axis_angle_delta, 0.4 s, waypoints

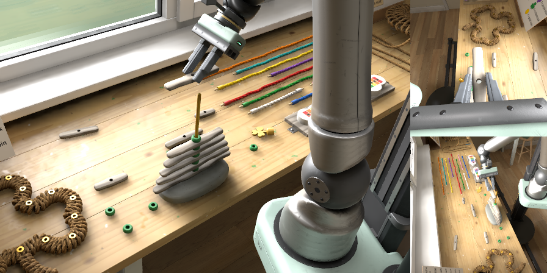R 210 -344 1063, 62 28 -73, 42 -91 0, 24. Base. Camera 449 481 1617, -24 -72 -65, -96 26 7

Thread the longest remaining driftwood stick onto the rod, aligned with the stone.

position: -0.6 3.9 -0.7; gripper: 0.0
base: 0.0 0.0 0.0
